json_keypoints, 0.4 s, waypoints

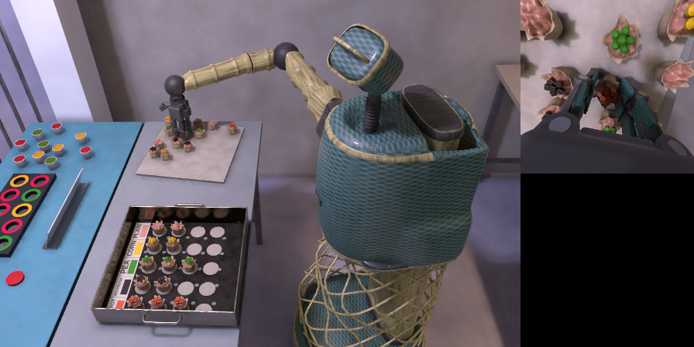R 621 -677 42, 2 0 -100, -56 -83 -1, 39. Base. Camera 530 1080 1261, -10 -75 -65, -98 18 -5
{"arm": {"points": [618.6, -676.9, 162.1, 636.9, -652.3, 42.4, 604.1, -700.9, 41.8]}, "base": [0.0, 0.0, 0.000]}

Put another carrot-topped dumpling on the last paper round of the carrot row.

{"arm": {"points": [618.0, -680.7, 160.4, 636.3, -656.1, 40.7, 603.5, -704.5, 40.0]}, "base": [-0.1, 0.0, 0.000]}
